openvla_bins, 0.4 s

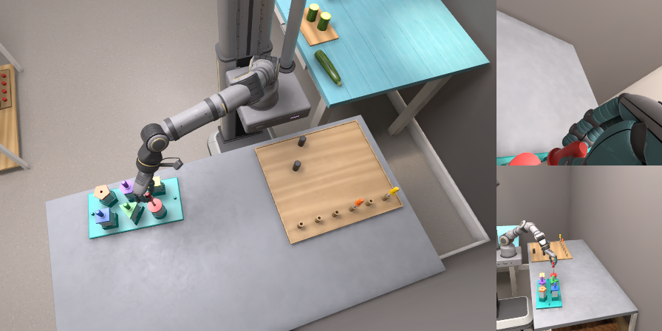R -311 93 1011, -6 44 90, -53 75 -40, 8, tips 13 29 104, 21 49 105, 6 49 105. Base. Camera 1988, 4 -41 -91

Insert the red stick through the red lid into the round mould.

127 141 154 130 128 128 0 128 128 128 128 128 128 128 128 128 128 128 128
